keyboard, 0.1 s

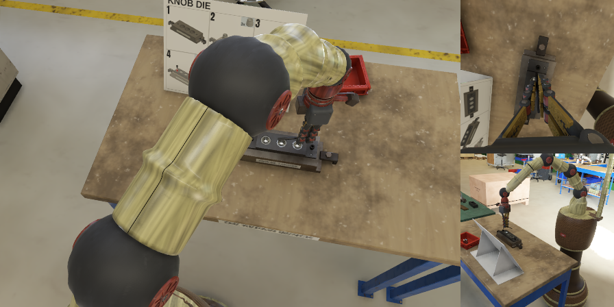R 183 852 511, -3 100 0, 6 0 -100, 5. Base. Camera 968, -2 88 47, 100 2 0

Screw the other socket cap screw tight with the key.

> d2 w1 x5
